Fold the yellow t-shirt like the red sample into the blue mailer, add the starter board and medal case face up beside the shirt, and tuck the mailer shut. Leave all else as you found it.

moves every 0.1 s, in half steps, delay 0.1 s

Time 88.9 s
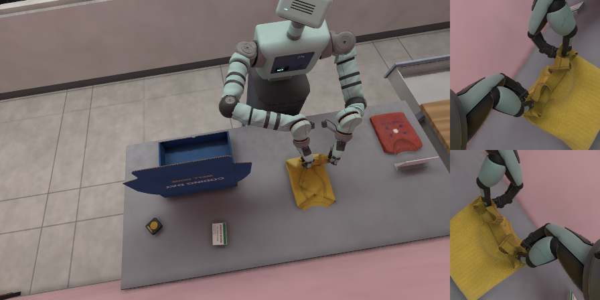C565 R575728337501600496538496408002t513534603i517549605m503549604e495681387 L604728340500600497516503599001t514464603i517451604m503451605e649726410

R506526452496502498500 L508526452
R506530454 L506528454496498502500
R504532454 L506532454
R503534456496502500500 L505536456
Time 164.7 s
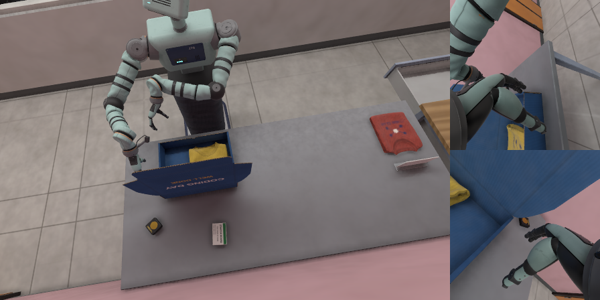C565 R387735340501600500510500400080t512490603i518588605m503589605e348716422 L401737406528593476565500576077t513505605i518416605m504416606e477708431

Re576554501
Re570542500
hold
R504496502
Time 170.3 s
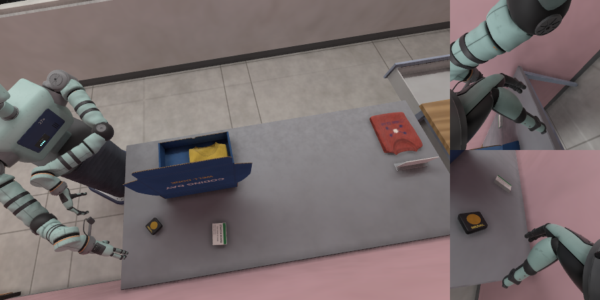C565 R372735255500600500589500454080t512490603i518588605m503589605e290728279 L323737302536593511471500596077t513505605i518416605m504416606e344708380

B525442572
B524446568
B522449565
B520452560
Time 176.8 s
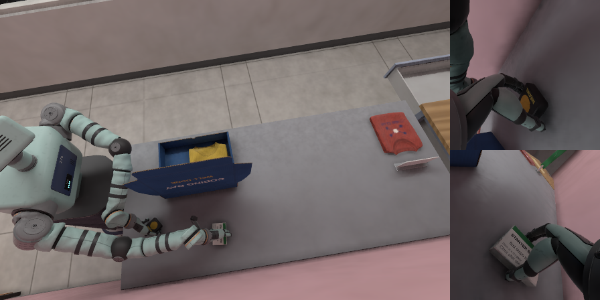C565 R474764267500600500600500503072t512499604i518583606m503584605e378725255 L394764278526593527430500571069t513502605i518421605m504419605e372701354

Rt500506500i500497500m500495500 Lt500497500i500505500
Rt500507500i500496500m500495500 Li500505500m500505500
Rt500503500m500495500 Lt500497500i500505500m500505500
Ri500501500m500499500 Li500505500m500505500
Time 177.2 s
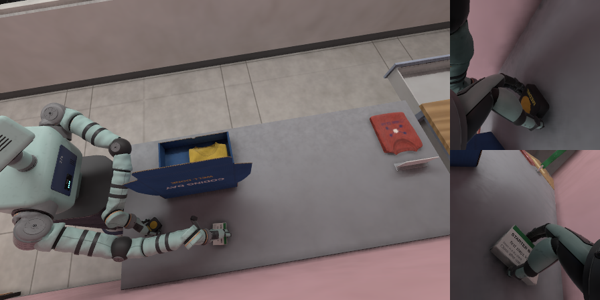C565 R474764267500600500600500503062t512504604i518580606m503579605e378725255 L394764278526593527430500571061t513499605i518426605m504424605e372701354

Rt500509500i500498500m500498500 Lt500502500i500501500m500505500
Rt501516500i500493501m500497500 Li500499500m500505500
Rt501519499i500490501m500494500 Lt500497500i500502500m500500499
Ri500490501 Lt500488500i500507500m500501499
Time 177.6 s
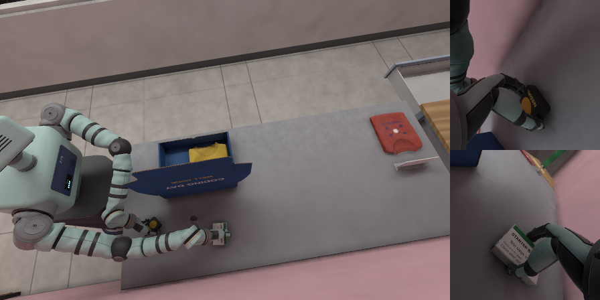C565 R474764267500600500600500503060t513506605i518579606m503579605e378725255 L394764278526593527430500571059t513501605i518428605m504430606e372701354

Ri500489501m500492500 Lt501481500i500511499m500503499
Li500511499m500505499
Lt501483499i499512499m500507499
hold
hold
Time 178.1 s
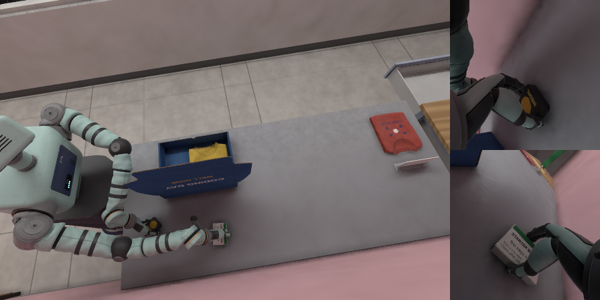C565 R474764267500600500600500503060t513506605i518579606m503579605e378725255 L394764278526593527430500571055t513497605i518430605m504429605e372701354

hold
hold
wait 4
R496484502 L498490502
R496470502 L498482502
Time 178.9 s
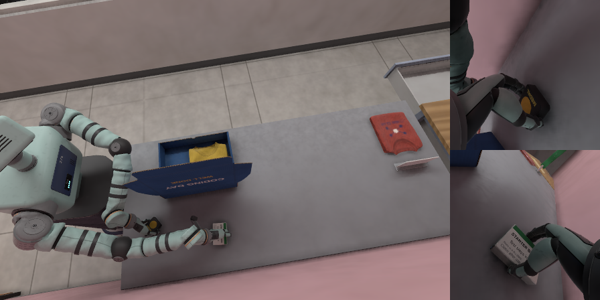C565 R474764267500600500600500503060t513506605i518579606m503579605e378725255 L394764278526593527430500571055t513497605i517430605m504429605e372701354

R494456502 L498472502
R490448502 L498466502
R486446500 L496462502
R482448499 L496460502
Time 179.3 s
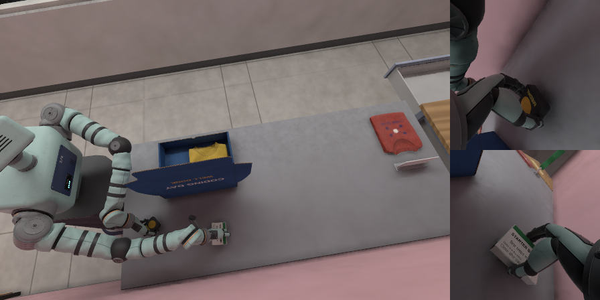C565 R474756267500600500600500503060t513506605i518579606m503579606e378725254 L394759278526593526430500571055t513497605i517430605m504429605e373698355

R474450501 L496458502e506460500
R466452503 L494458504e504448498
R456454503 L494458506e504458502
R450454504 L492458506e504468504
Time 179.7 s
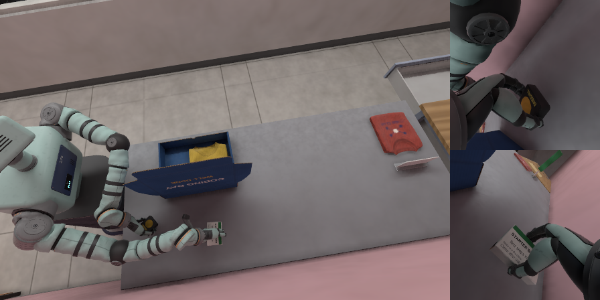C565 R469746267501600500600499503060t513506605i518579606m503579606e377726251 L393751278526593526430500571055t513497605i517430605m504429605e374690355

R442460504 L490458508e504462504
R436462504 L490458510t499483500i500511499m500505500e502454504
R428468504 L488460510e500458504
R424472503 L488460510
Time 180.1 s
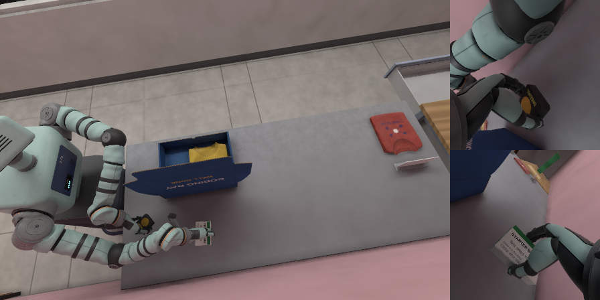C565 R457738268501600500600499503060t513506605i518579606m503579606e372731248 L391743279527593526430500571055t513497605i517430605m504429605e375681356

R422476505 L488462510
R426482506 L490466510
R442490504 L492472510
R456494503 L492480508
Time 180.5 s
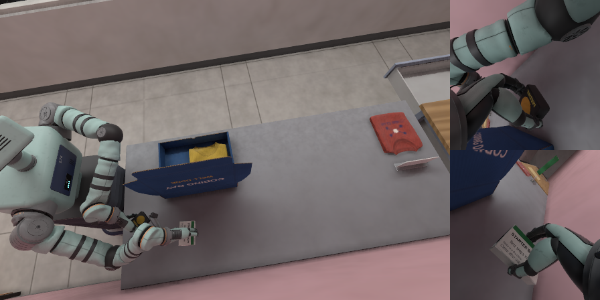C565 R440733268501600500600499503060t513506605i518579606m503579606e365738246 L389735281527593526430500571055t512497605i518430605m504429605e375675358

R476496503 Lt502483499m500506499
R492496504
hold
hold
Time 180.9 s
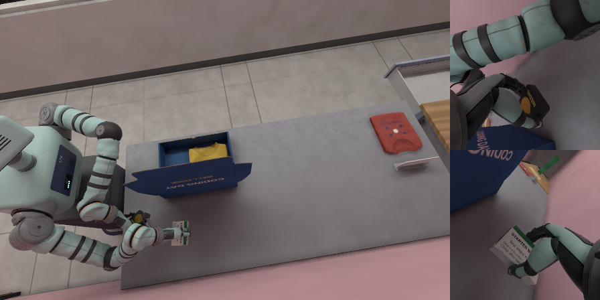C565 R435733268500600500600500503060t513506605i518579606m503579606e363740246 L388733282526593526430500571055t512497605i518430605m504429605e375673358

L498496502
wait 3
R498496504
hold
Rt500517498m501493499
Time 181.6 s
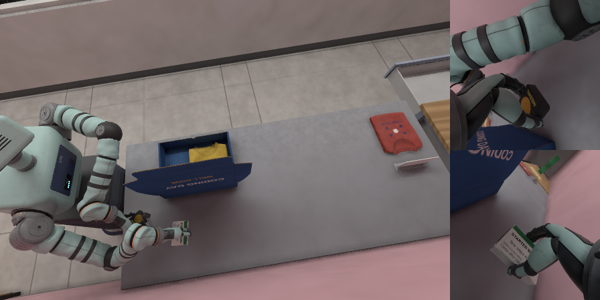C565 R435733268500600500600500503060t513506605i518579606m503579606e363740246 L389733282526593527430500571055t513497605i518430605m504429605e375673358

hold
B496500500
B483500500
B468500500
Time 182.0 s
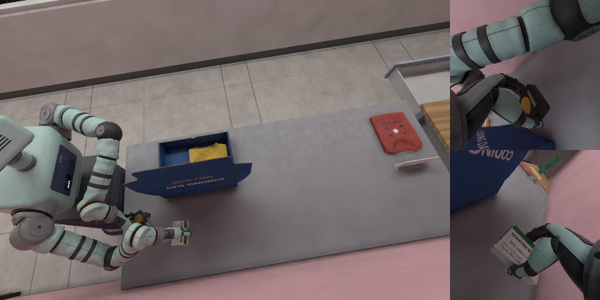C565 R435733268500600500600500503060t512506604i518579606m504579605e363740246 L388733282526593527430500571055t513497605i518430605m504429605e374673358

B457500500
B454500500
B461501500
B475501500
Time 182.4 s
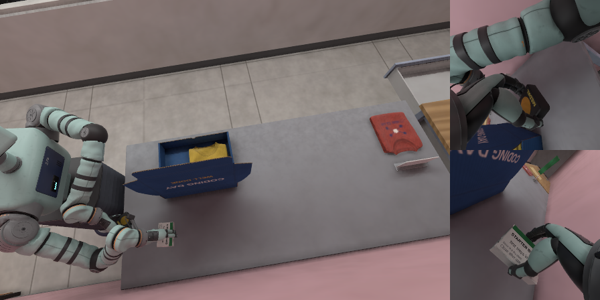C565 R416732267501600500600499503060t512506604i518579606m504579605e346740244 L370732280527593527430500571055t513497605i518430605m504429605e357672356

R516506505 B490501499
B498504495
B498509488
B495515481
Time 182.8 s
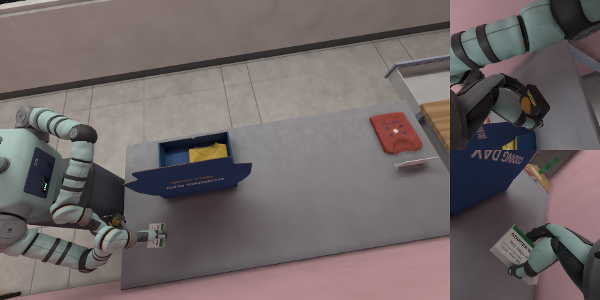C565 R411733266500600500600500502060t512506604i518579606m504579605e339740245 L365733280526593526430499571055t513497605i518430605m504429605e351673357

B493520474
B491526467
B490531461
B488536455
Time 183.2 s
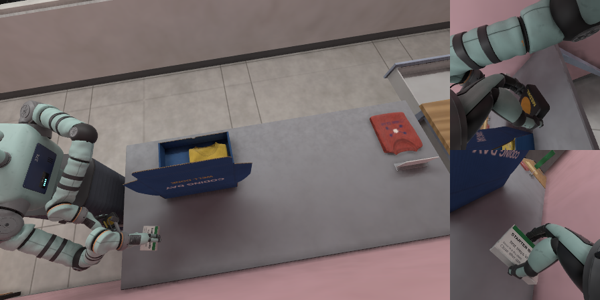C565 R401732264500600500600500495060t512506604i518579606m504579605e329740248 L356733281529593524436500577055t513497605i518430605m504429605e350673359

B487541449
B486546443
B485549438
Rt502517499i499490501m500493500 B484553434
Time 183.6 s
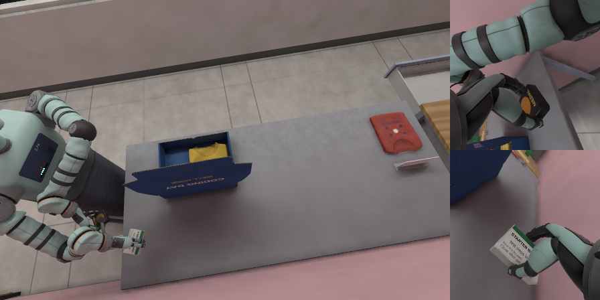C565 R384733261500600500598500480060t512506604i518579606m504579605e310740256 L343733285532593520448499586055t513497605i518430605m504429605e347673363

B483557430
B483560426
B482562423
B481564420
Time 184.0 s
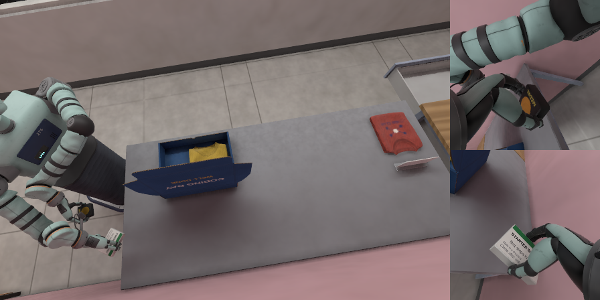C565 R359733262500600500591500459060t513506605i518579606m504579605e285740273 L324733294535593513468500595055t513497605i518430605m504429605e345673369

B481565419
B481566417
B481567417
B481568417
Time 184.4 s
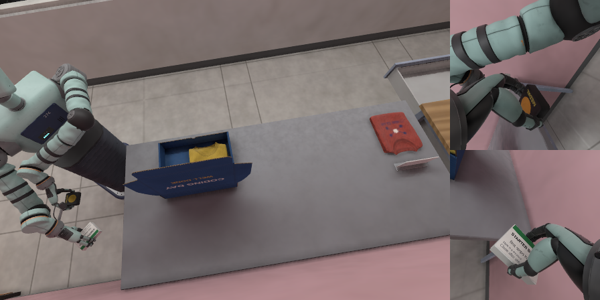C565 R331733270500600500578500438060t513506605i518579606m504579605e262740299 L304733310537593503492500600055t513497605i518430605m504429605e344673377

B481567417
B481566418
B482564420
B482563422
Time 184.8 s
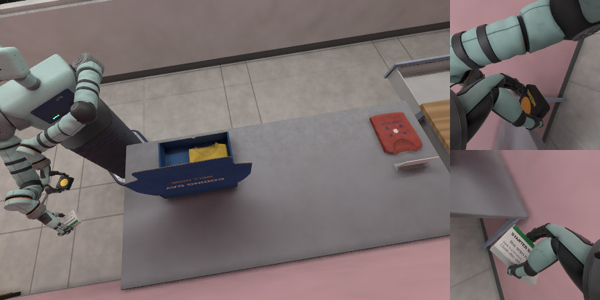C565 R306733285500600500560500420060t513506605i518579606m504579605e246740330 L290733330537593494517500599055t513497605i518430605m504429605e345673385

B482560425
B483557428
B484554433
B485551437
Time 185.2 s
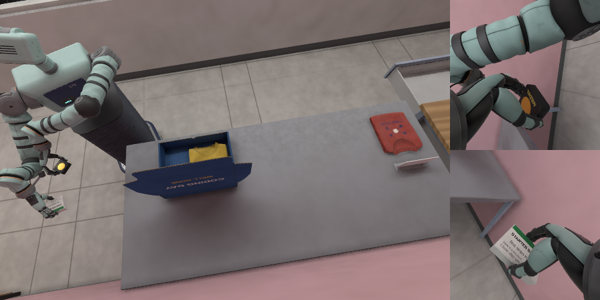C565 R286733303500600500540500409060t513506605i518579606m504579605e239740361 L281733351535593485539500592055t513497605i518430605m504429605e347673392

B486547442
Rt500517498m500493500 B487542447
B488537453
B489533459
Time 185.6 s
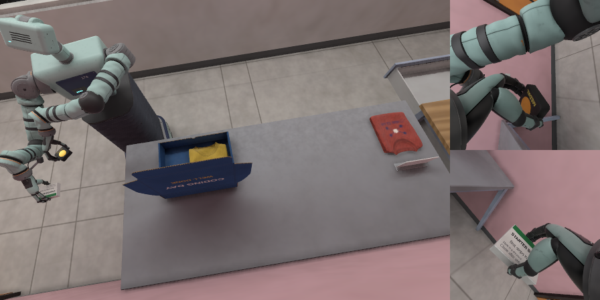C565 R275733320500600500523500403060t513506605i518579606m504579605e238740386 L278733368531593480555500583055t513497605i518430605m504429605e350673397

B491528465
B493522472
B494517479
B496511486
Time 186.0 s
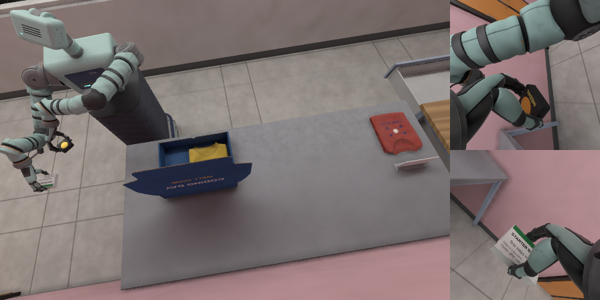C565 R269733332500600500512500401060t513506604i518579606m504579605e240740401 L278733379529593476564500577055t513497605i518430605m504429605e352673400

B498505493
B500504498
B501509500
B501518500
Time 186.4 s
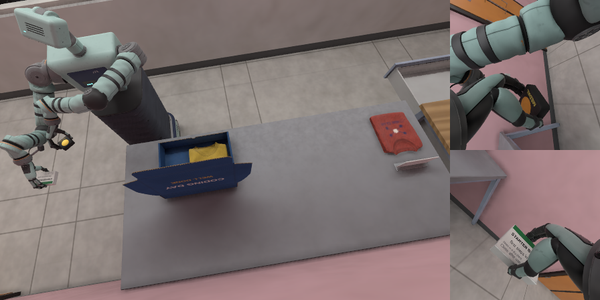C565 R267733335500600500510500400060t513506604i518579606m504579605e241740404 L278733382528593475566500575055t513497605i518430605m504429605e353673400

B501528500
B502537500
B503544500
B503551499
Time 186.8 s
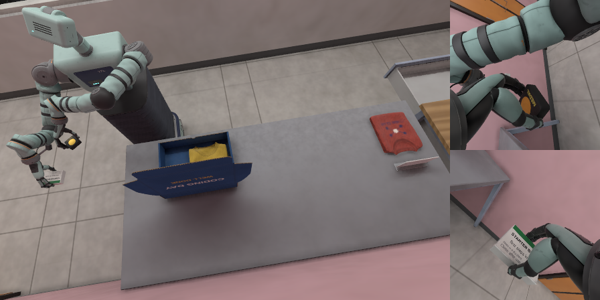C565 R279733336500600500510500400060t513506604i518579606m504579605e253740405 L289733383528593475566500575055t513497605i518430605m504429605e366673401

B503557499
B504561499
B504565500
B504568500
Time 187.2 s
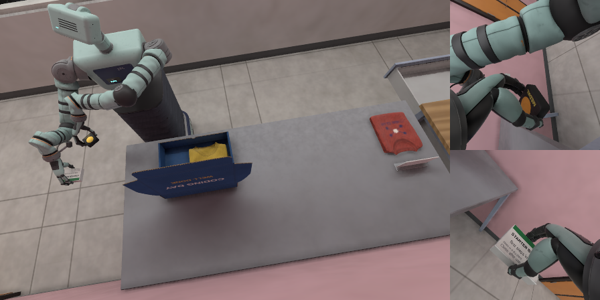C565 R303733338500600500509500400060t513506604i518579606m504579605e276740408 L313733385528593475566500575055t513497605i518430605m504429605e389673403

B504569499
B504569499
B504567500
B504564500
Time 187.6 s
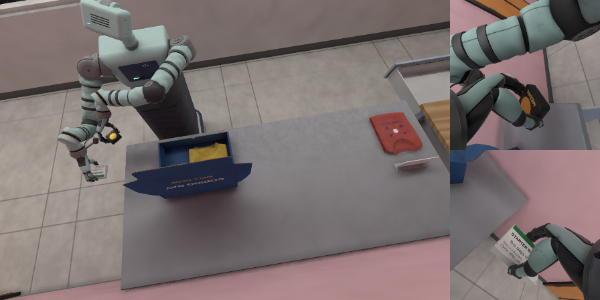C565 R333733340500600500509500400060t513506604i518579606m504579605e306740411 L344733387528593475567500575055t513497605i518430605m504429605e419673406

B503559499
B503554499
B503548499
B502541500
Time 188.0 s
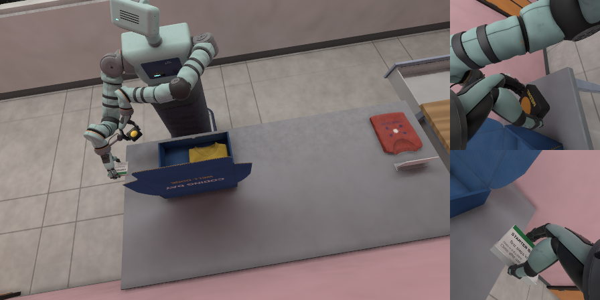C565 R359733343500600500509500400060t513506604i518579606m504579605e332740413 L370733390528593475567500574055t513497605i518430605m504429605e445673408

B502532500
B501523500
B501514500
hold
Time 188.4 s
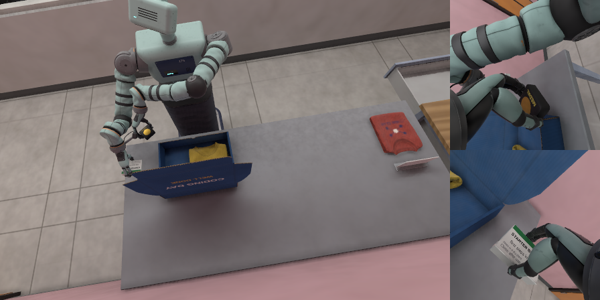C565 R374733344499600500509500400060t513506604i518579606m504579605e347740414 L385733391528593475567500574055t513497605i518430605m504429605e459673409

hold
hold
hold
hold
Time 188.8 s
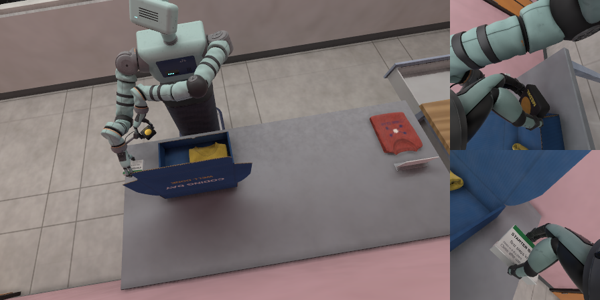C565 R374733344500600500509500400060t513506604i518579606m504579605e348740414 L385733391528593475567499574055t513497605i518430605m504429605e461673409

hold
hold
hold
L502496502
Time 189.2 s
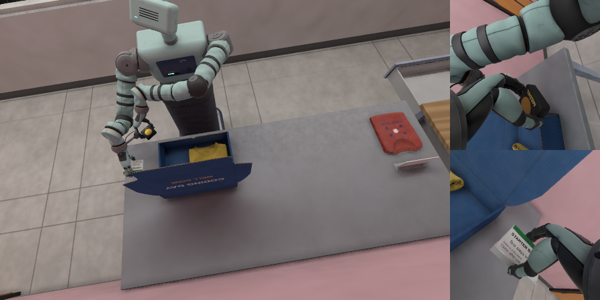C565 R375733344500600500509500400060t513506604i518579606m504579605e348740414 L386733391528593475567500574055t513497605i518430605m504429605e461673409

R504496504500494500500 L516496503500502500500
R508494504500490500500 L532496501500504500500
R512494506500484500500 L548494500500508500500
R514496506500478500500 L562494498500510500500
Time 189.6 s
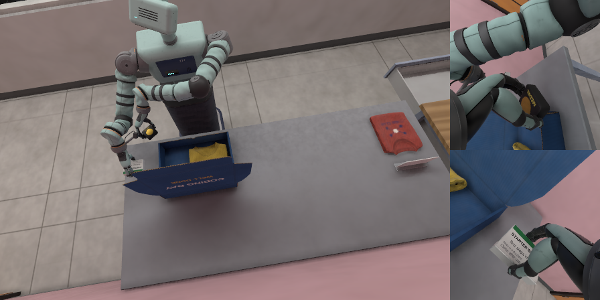C565 R375733344500600500513500401060t513506604i518579606m504579605e348740414 L389733391528593475568500573055t513497605i518430605m504429605e464673408

R516498509500474500500 L570494494500512500500
R518496509500472500500 L576494491500514500500
R518496509500470500500 L578494489500514498500
R520498509500470500500 L576494487500512498500
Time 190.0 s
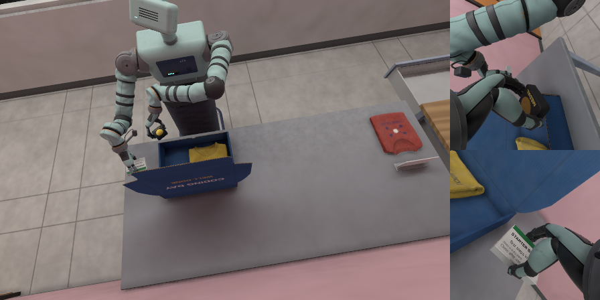C565 R378733345500600500531500405060t513506604i518579606m504579605e347739414 L403732389524593472575501567055t513497605i518430605m504429605e481672405

R522498511500470498500 L575496482500512500500
R524496511500470498500t499517499i500490501m500493500 L575496480500514500500
R526496511500472500500e512500494 L573496478500514498500
R526498511500472500500e516502495 L571498476500514498500
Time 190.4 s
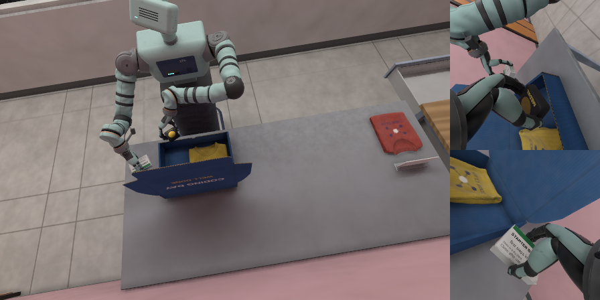C565 R383733347500600500552500415060t513506604i518579606m504579605e347739414 L419732385521593469581501559055t513497605i518430605m504429605e501674406

R528500511500470500500 L571498472500514500500
R530500511500470500500 L571496468500514500500
R534498513500472500500 L569496466500514500500
R536498513500470500500t502517499 L567496462500514500500
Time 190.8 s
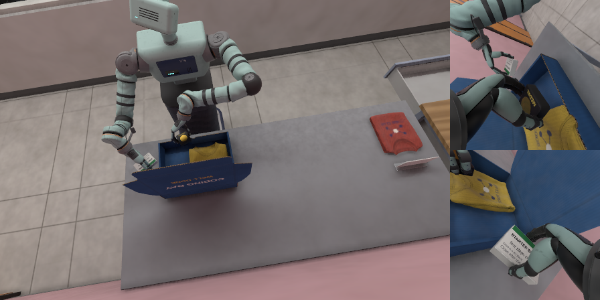C565 R389734349500600500570500429060t511506605i518579606m504579605e349739413 L435732378518593467587500549055t513497605i518430605m504429605e519676411

R536500513500470500500 L567498458500514500500
R536500513500472498500 L565498456500514498500
R538502513500470498500e526500491 L559496456500514498500
R536502513500470500500e528500491 L551496460500512500500
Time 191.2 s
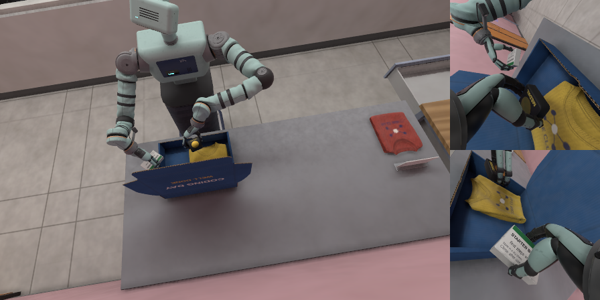C565 R396735351500600500584500446060t512506605i518579606m504579605e351738411 L449732369515593465592500539055t513497605i518430605m504429605e532676419

R534502511500472500500 L539498469500510500500
R536502511500472500500 L527496479500506500500
R534502513500470500500 L514496490
R532502513500470498500
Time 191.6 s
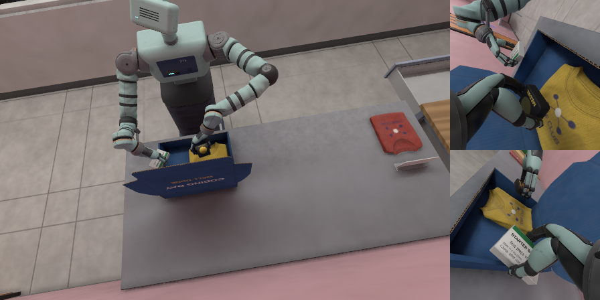C565 R404736354500600500594500466060t512506605i518579606m504579605e356737409 L458732362512593465595500532055t513497605i518430605m504429605e536676422

R530504511500470498500
R528506509500472500500
R528508509500472500500t502518498e528496491
R528510511500470500500
